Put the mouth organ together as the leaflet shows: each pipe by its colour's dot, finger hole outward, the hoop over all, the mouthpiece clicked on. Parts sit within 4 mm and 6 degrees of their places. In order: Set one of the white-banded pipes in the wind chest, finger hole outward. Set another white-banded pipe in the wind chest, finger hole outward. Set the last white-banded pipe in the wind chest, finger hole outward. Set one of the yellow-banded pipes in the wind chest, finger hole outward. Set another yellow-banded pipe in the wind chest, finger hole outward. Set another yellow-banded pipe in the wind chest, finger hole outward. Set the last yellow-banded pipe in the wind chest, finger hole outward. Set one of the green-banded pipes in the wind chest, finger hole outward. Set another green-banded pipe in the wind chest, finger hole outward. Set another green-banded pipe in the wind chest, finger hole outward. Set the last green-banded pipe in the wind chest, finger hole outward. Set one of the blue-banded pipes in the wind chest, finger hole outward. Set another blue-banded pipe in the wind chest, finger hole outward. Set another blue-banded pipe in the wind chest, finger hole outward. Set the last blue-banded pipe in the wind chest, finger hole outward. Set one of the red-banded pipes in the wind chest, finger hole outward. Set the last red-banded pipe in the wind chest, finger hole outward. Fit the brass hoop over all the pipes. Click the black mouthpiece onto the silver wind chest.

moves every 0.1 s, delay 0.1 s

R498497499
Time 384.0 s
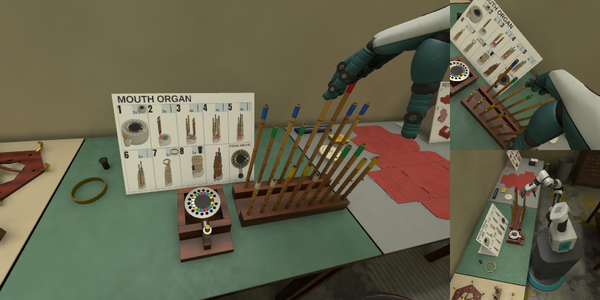C541 R557531314500600500450500586096t515488623i521606624m504606625r487607622l472604602e623532257 E470532

R498496499e501502505
R498492499e501498504
R499486498e502493504
R499481498e503487503
R498477498501500500500e503481502
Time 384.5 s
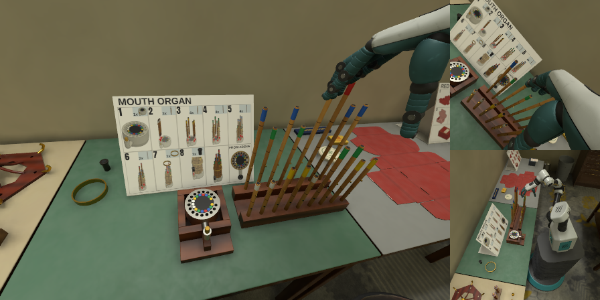C540 R557531315500600500449500586096t515488623i521606624m504606625r487607622l472604602e622530258 E470532

R497473498e501470492
R497469498e499459482
R498469499e499461485
R498472499e501472497
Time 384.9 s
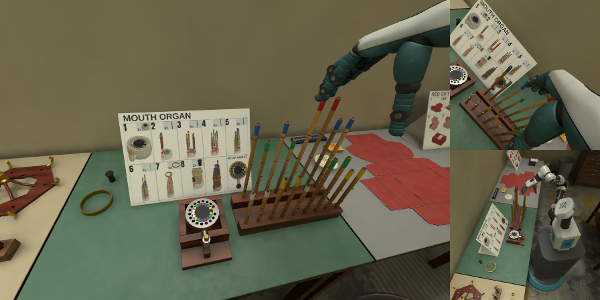C538 R554531319500600501449499586096t515488623i521606624m504606625r487607622l472604602e619525255 E470532

R498476500e504479504
R498477501e504481506
R497477501e503479504
R497475500e502475500
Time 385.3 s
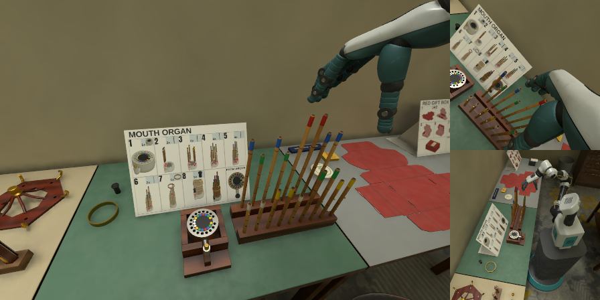C536 R552532323500600501449499586096t515488623i521606624m504606625r487607622l472604602e617525258 E470532

R497475500e502476501
R497475500e502476501
R497476500e502478503
R497476501e503479504
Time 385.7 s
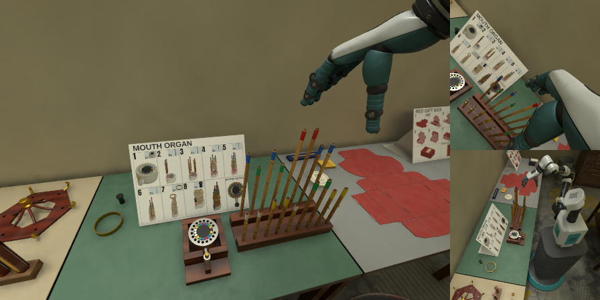C535 R550532326500600501449499586096t515488623i521606624m504606625r487607622l472604602e615523259 E470532

R497476501e503479504
R497477501e502479504
R497477500e502480504
R497477500e502480504
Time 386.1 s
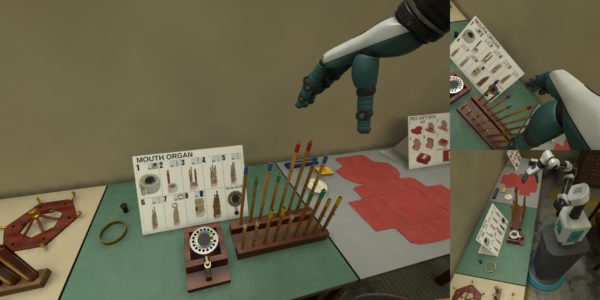C534 R548533329500600501449499586096t515488623i521606624m504606625r487607622l472604602e614522261 E470532

R497477501e503481505
R497477501e502480505
R497477501e503481505
R497478501e503482506
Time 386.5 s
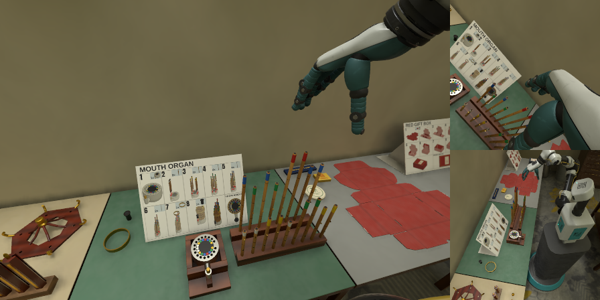C533 R547534331500600501449499586096t515488623i521606624m504606625r487607622l472604602e613522262 E470532

R497479501499500500500e503484508
R496478501e503482506
R497477501e502481506
R497477501e502481505
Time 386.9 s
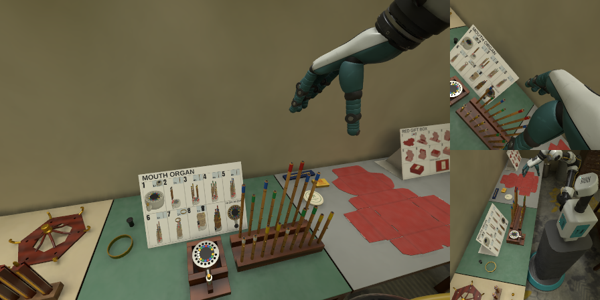C532 R546534332500600500449500586096t515488623i521606624m504606625r487607622l472604602e612521263 E470532

R497480501e504488509
R497483501e507496516
R497488501e507503519
Re505505514
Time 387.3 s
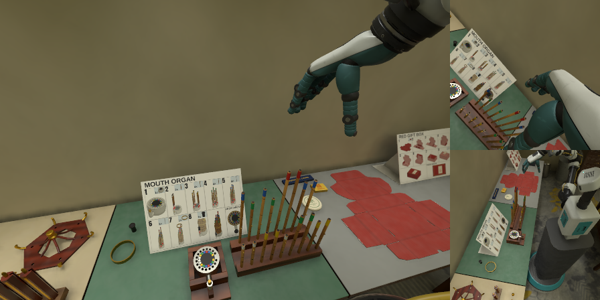C532 R546536333500600500449500586096t515488623i521606624m504606625r487607622l472604602e613525267 E470532

hold
hold
hold
hold
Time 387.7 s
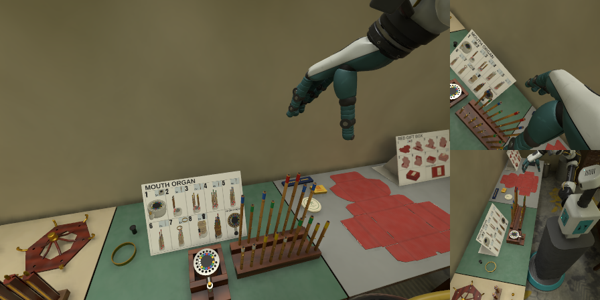C532 R546537333500600500449500586096t515488623i521606624m504606625r487607622l472604602e613527268 E470532

R497497500
B498502500
B491506499
B482512497
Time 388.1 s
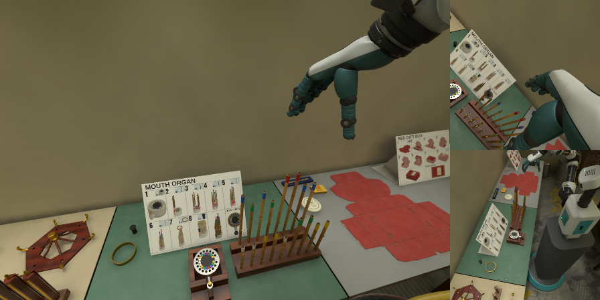C532 R546537333500600500449500586096t515488623i521606624m504606625r487607622l472604602e613526266 E470532

B473519495
B465525493
B458529492
B454532492
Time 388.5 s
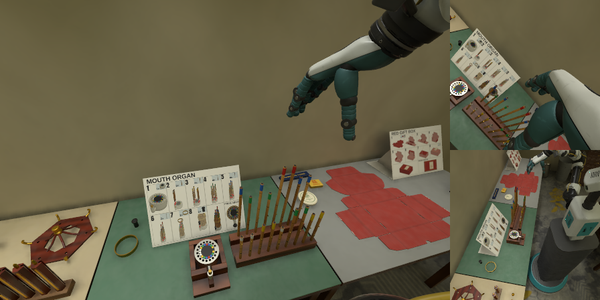C532 R545537331500600500449500586096t515488623i521606624m504606625r487607622l472604602e613526262 E470532

B451534492
B452534492
B453533491
B457530492
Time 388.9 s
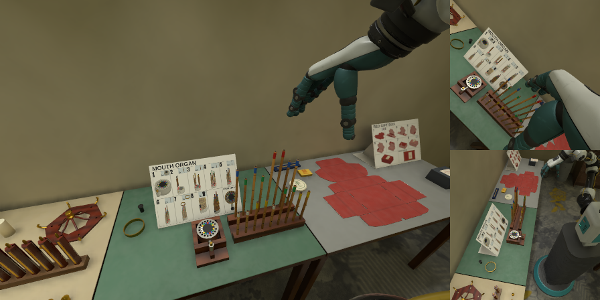C532 R546536333500600500449500586096t515488623i521606624m504606625r487607622l472604602e613527265 E470532

B463526493
B470521495
B479515496
B488508498
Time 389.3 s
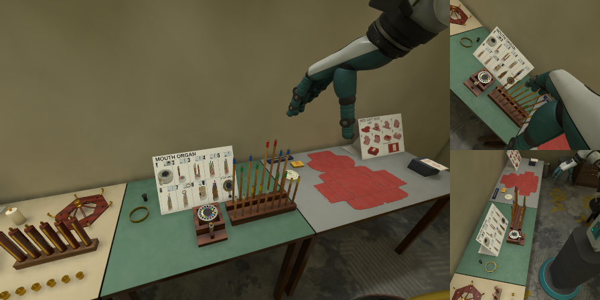C532 R546536334500600500449500586096t515488623i521606624m504606625r487607622l472604602e613527270 E470532

hold
hold
hold
hold
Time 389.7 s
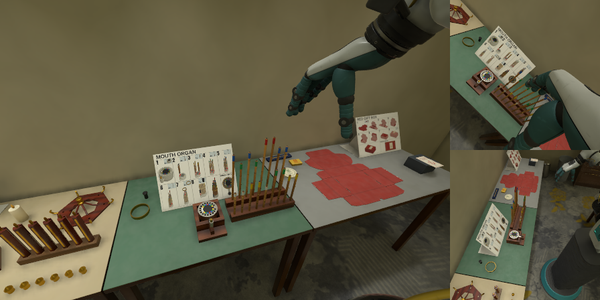C532 R546537334500600500449500586096t515488623i521606624m504606625r487607622l472604602e613527269 E470532

hold
hold
hold
hold
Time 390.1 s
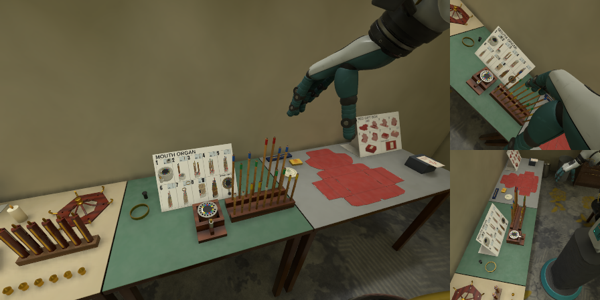C532 R546536332500600500449500586096t515488623i521606624m504606625r487607622l472604602e613526268 E470532

hold
hold
hold
Rm500499500
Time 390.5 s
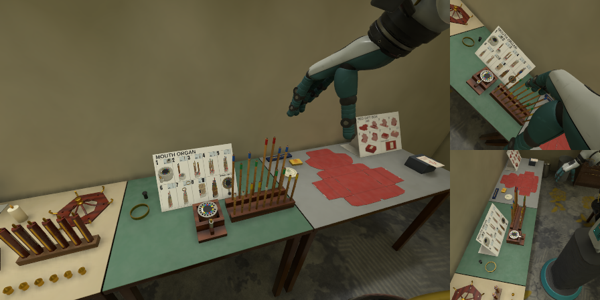C532 R546536333500600500449500586096t515488623i521606624m504606625r487607622l472604602e613526268 E470532

Ri498500500m500485500r500492501l500499501
Ri496500500m500453485r500462496l502480507
Ri495500500m501446465r502438471l505448498
Rm502461454r503449450l507439471
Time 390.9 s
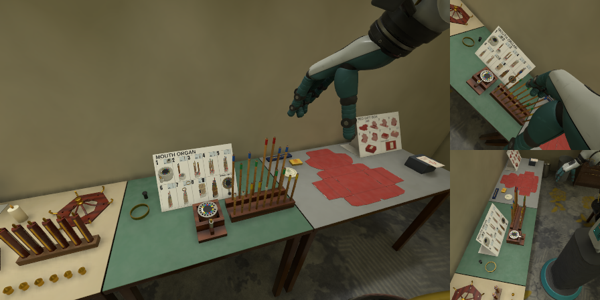C532 R546536333500600500449500586085t515488623i518605624m504570617r487578620l473590608e613526268 E470532

Ri498500500m502484466r503477453l505462452
Rl502489465
Rr500500492l500501484
hold
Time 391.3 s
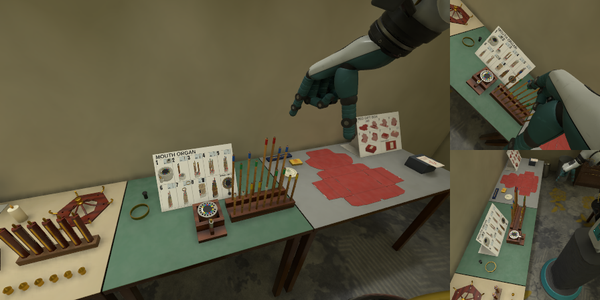C532 R546536333500600500449500586072t515488623i515605624m506543575r490540568l479539563e613526268 E470532

Rr500500499 E499507
Rl500500499 E496526
E494545
E493550
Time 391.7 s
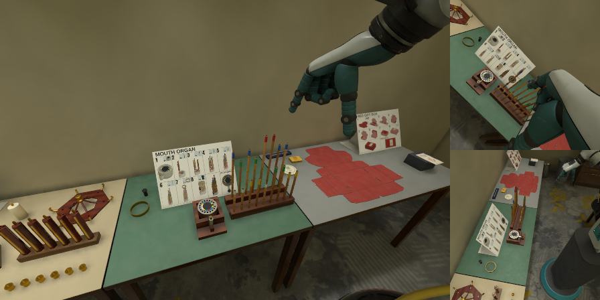C535 R545535333500600500448500585072t515488623i515606624m506543575r490540567l478539560e613525269 E469535

E495537
hold
hold
hold
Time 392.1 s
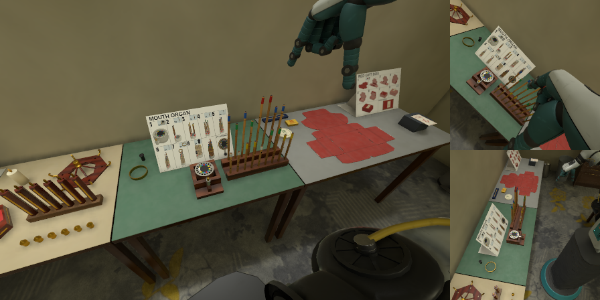C544 R543532335500600500446500584072t515488623i515606624m506543575r490540566l478539560e612522272 E468544

hold
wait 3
R497498502
R496499504500499500500
R495500508
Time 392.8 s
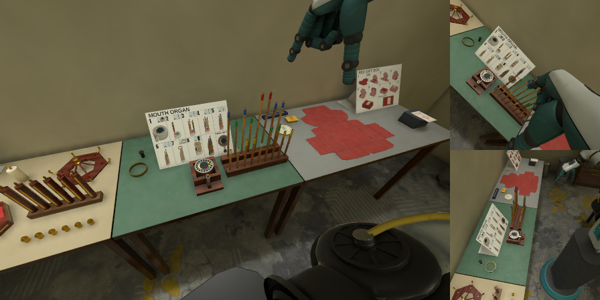C544 R543532336499600500446500584072t515488623i515606624m506543575r490540566l478539560e612523273 E468544

R494502513501498500500
R493504518501497500500
R491506521501496500500
R490509525501496500500
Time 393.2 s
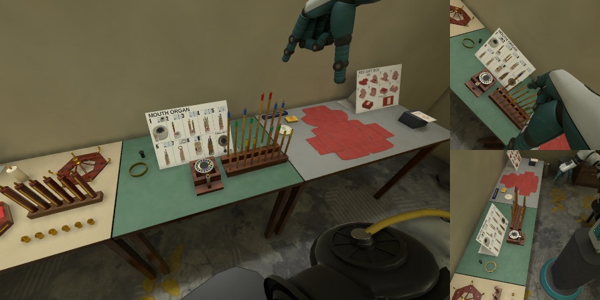C544 R541535342499600501443499582072t515488623i515606624m506543575r490540566l478539560e612526280 E468544

R489511527502496501500
R487514530502496501500
R486517533501496502500
R485521534501496502500
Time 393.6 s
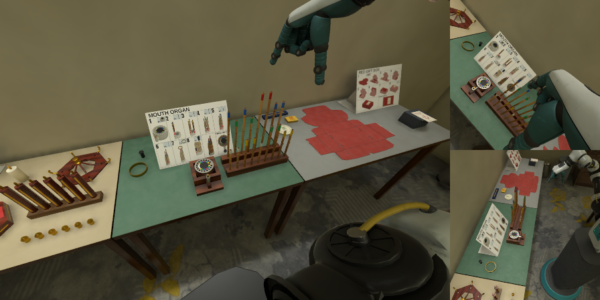C544 R537541353497600502438496579072t515488623i515606624m506543575r490540566l478539560e610535293 E468544

R483525534501496502500
R482529535500497502500e485539534
R481533534500498502500e484538529
R480536532500499503500e481544529
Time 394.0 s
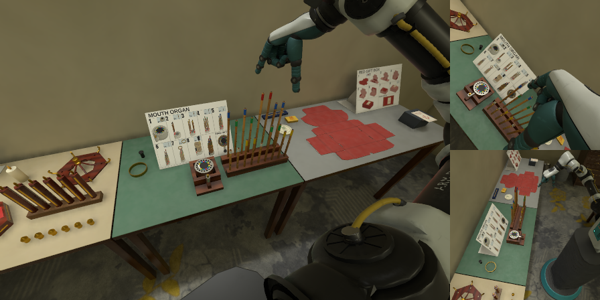C544 R532553366494600502435494576072t515488623i515606624m506543575r490540566l478539560e605551308 E468544

R480540530499499503500e479548525
R480543528499500503500e478547521
R480545524498500502500e477547516
R481546520498501502500e477545511
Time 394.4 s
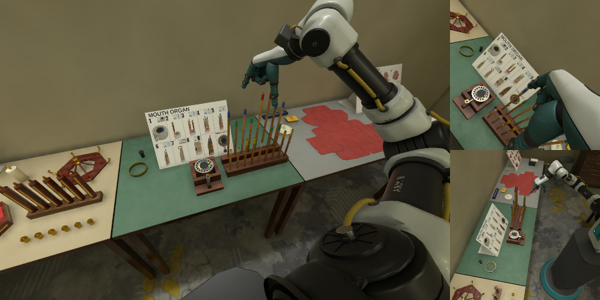C544 R524570377489599500435493576072t515488623i515606624m506543575r490540566l478539560e595571317 E468544

R482546516497501502500e477543505
R482547513497502501500
R483545509497502501500
R484542505497502501500
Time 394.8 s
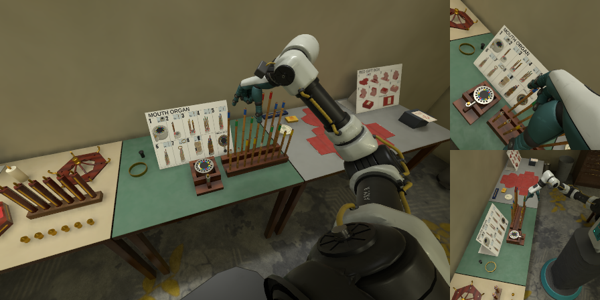C544 R518589382487599495436496577072t515488623i515606624m506543575r490540566l478539560e585589319 E468544

R486539502497502501500
R488534500497502500500
R490530499
R491524498498501500500
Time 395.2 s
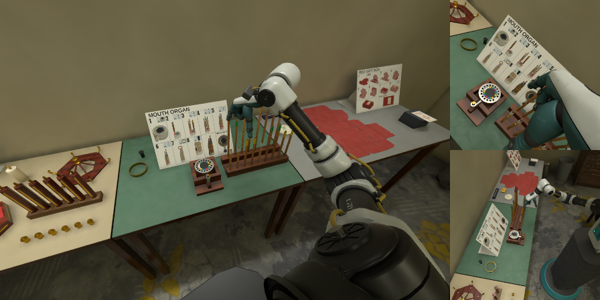C544 R513604383486599491438498579072t515488623i515606624m506543575r490540566l478539560e578601317 E468544

R493519498498501500500
R495513498
R497507498
hold
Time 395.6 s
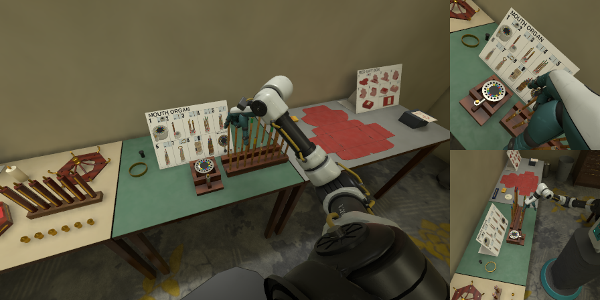C544 R511610383486598489439500579072t515488623i515606624m506543575r490540566l478539560e575605315 E468544

hold
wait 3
R498497498
R498496498
hold
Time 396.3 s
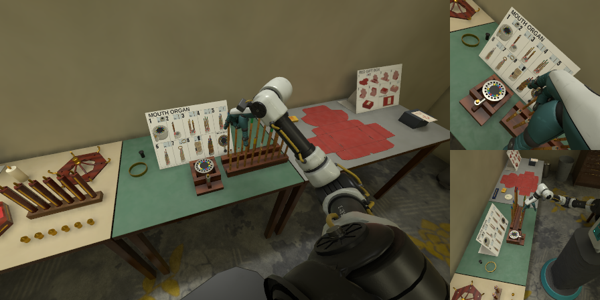C544 R511610382486598490439500579072t515488623i515606624m506543575r490540566l478539560e575605315 E468544

hold
hold
Rt500509502i500491502
Rt500512502i500489502
R500499499500501499500t500513501i500486501
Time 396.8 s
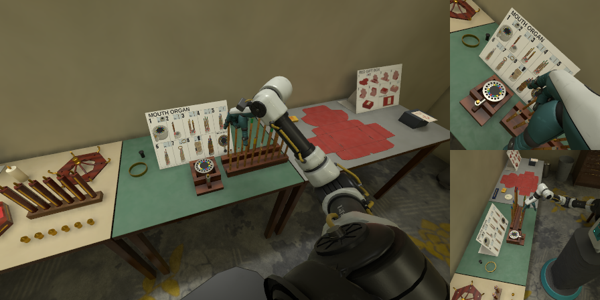C544 R511610382486598490439500579064t515493624i515600625m506543575r490540566l478539560e575605315 E468544

R501499500t500510500i500489500
R502499500501500499500t500509499i500490499
R503500501501500498500t500509500i500490500
R504500500502500498500t500510500i500488500
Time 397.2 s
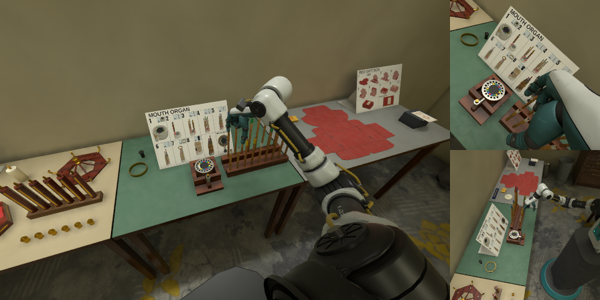C544 R512610383487599490440500580042t515507625i515584625m506543575r490540566l478539560e575605315 E468544

R504500501t500511500i500488500
R505500501502501498500t500509500i500488500
R504500501502501498500t500509500i500490500
R504500501502501497500t500510500i500495500
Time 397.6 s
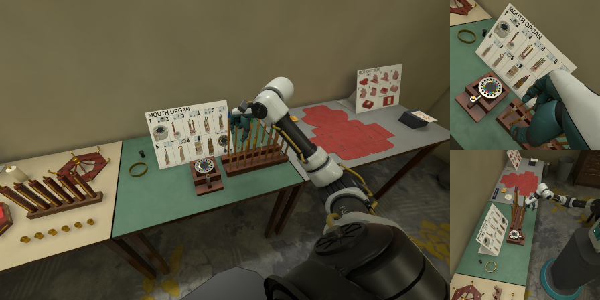C544 R514611384490599492440500580022t515519625i515569626m506543575r490540566l478539560e577605314 E468544

R505500502t500502499i500496499
R505501502501500498500t501512497i502485496m500500498r500500498l501500498
R505501502502501497500t500503499i500497499m500500499r500500499l501500499
R505501501502501497500t501514497i502489497m500500498r500500498l500500498
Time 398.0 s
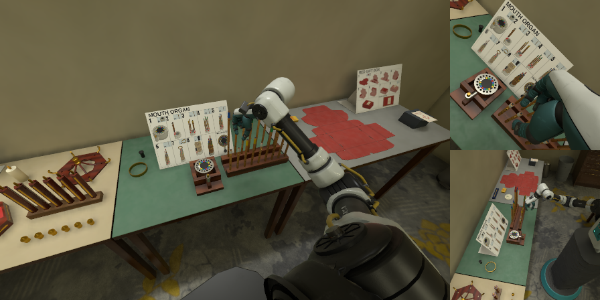C544 R517612385492600494441500580006t516530623i517557623m507543573r490540565l479539559e578604314 E468544

R505500501502501497500t499499501i498507502m500500501r500500501l500500501
R505500501t500504500i500498500m499500500r499500500l500501500
R505500501502500498500t499494502i498508502m500500501r500500501l500500501
R505501501502500498500
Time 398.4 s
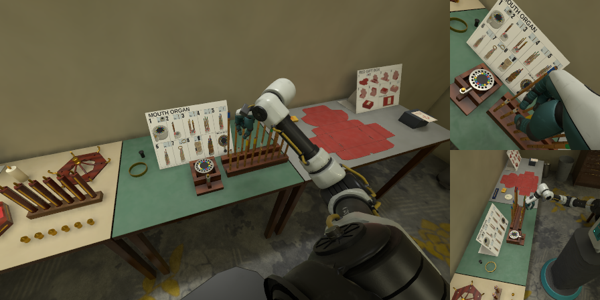C544 R519612386496600497442500581002t516534623i516558624m506543574r490540565l479540559e579604313 E468544

R504500501502501498500
R503500501501501498500
R502500501501500498500
R502500501i500501500
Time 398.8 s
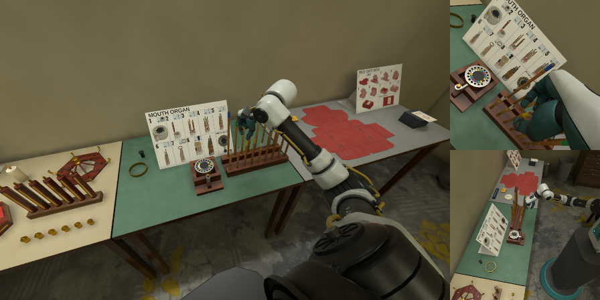C544 R521613387498600499442500582009t515529624i515563625m507543574r490540566l479539559e580604313 E468544

R502499500501500499500
R501499500
hold
hold
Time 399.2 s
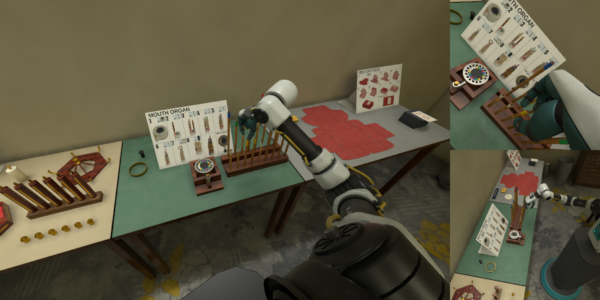C544 R522614387500600500442500581010t515529624i515564625m507543574r490540566l479539559e581604313 E468544

R499498499
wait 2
R507498507501499498500
R515498516503498496500
R524498527505495493500
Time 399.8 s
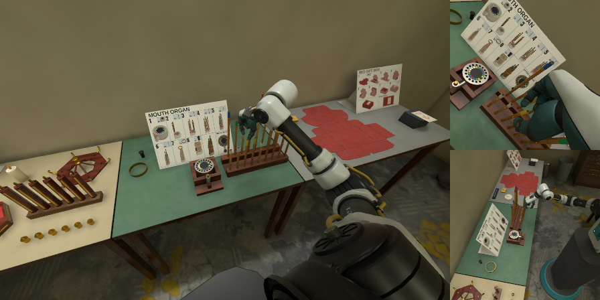C544 R524613389501600501441500581010t515529624i515564625m507543574r490540566l479539559e581602314 E468544

R530500534508492490500
R534505538510489488500
R534514537510489488500
R526532528508492492500
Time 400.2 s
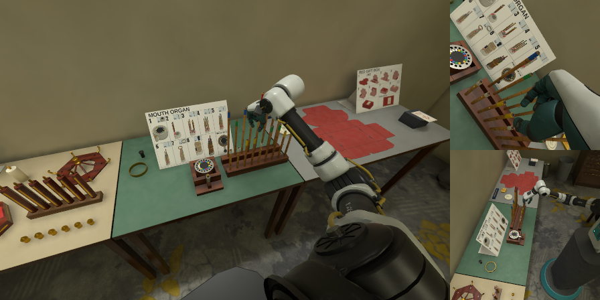C544 R536615403513598512432500574010t515529624i515564625m507543574r490540566l479539559e579601316 E468544

R517547518505496496500
R509552509503499498500
R506546505
R503536502
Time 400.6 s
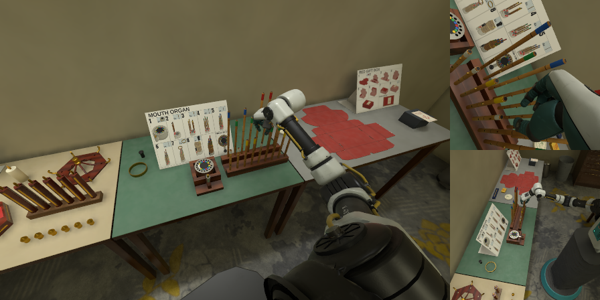C544 R543632411518597518429500570010t515529624i515564625m507543574r490540566l479539559e577607313 E468544

R503525502
R501512501
hold
hold
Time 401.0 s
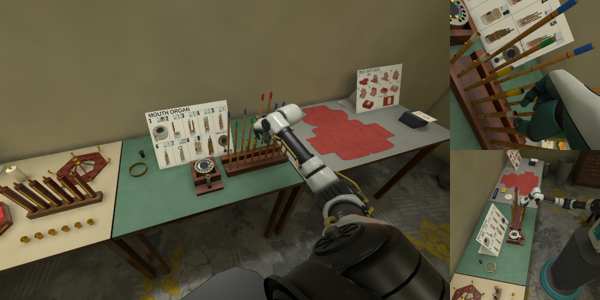C544 R544642412518597519429500570010t515529624i515564625m507543574r490540566l479539559e575609312 E468544

hold
R500505500500499500500
R500513502
R501517502
R501515502t500505500i500496500
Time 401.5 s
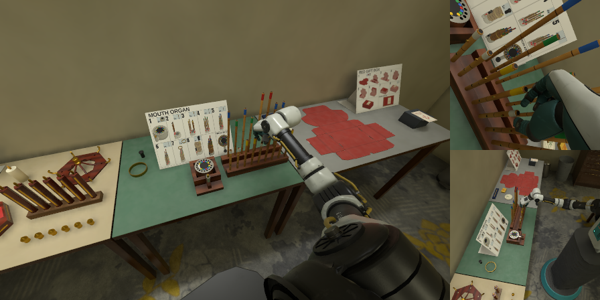C544 R545645413518597519428500570010t515529624i515564625m507543574r490540566l479539559e573610312 E468544

R501509500
Rt500505500i500496500
Rt500505500i500495500
Rt500504500i501496500
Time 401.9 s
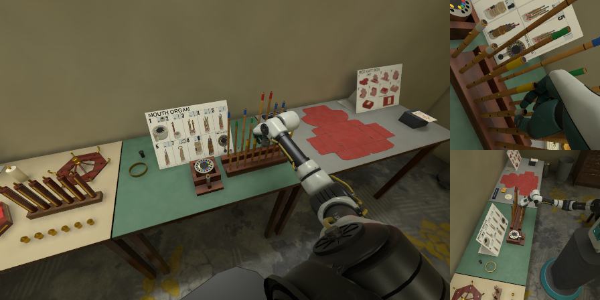C544 R545649413518597519428500570002t515534624i516560625m507543574r490540566l479539559e572611311 E468544

Rt500501500i500498500
Rt501504498i501496498
Rt501509497i501491497m500500497r500500497l501500497
R499496499t501510497
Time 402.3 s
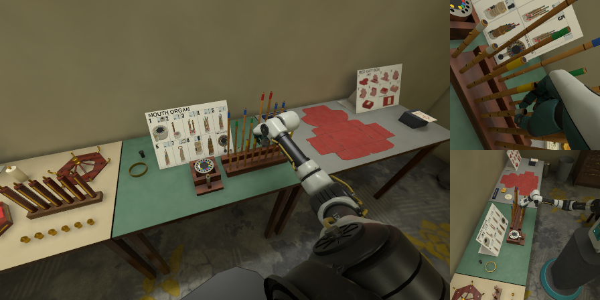C544 R545649413518597519428500570000t515535624i516558625m507543574r490540566l479539559e572611311 E468544

R499485499m500500497r500500497
R499471499m500500497r500500497l501500498
R500459498m500500497l501500498
R499455495500502500500m500500497r500500497l500500498
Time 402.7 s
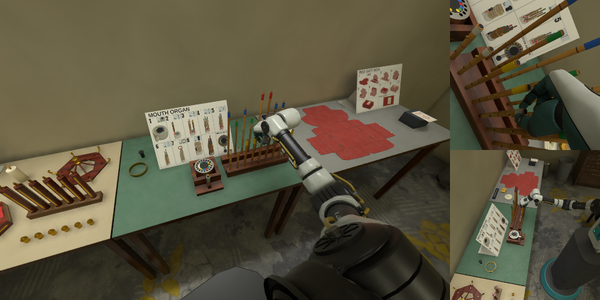C544 R545642413518596519428500570000t515536624i516558625m507544570r491540561l479539556e575608313 E468544

R494459488500506500500m500500497r500500497l500500498
R487468482499510500500
R476482478499513500500m500500497r499501498l500501498
R466491479500516500500
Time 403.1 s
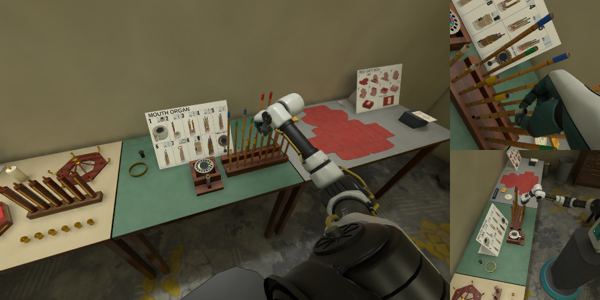C544 R542628409520597517435500576000t515536624i516558625m507544566r491540558l479539553e576607313 E468544

R456498477500519500500
R449498476500522499500i502491497m500501498r500501499l500501499
R443498479500523499500
R438498483499523499500
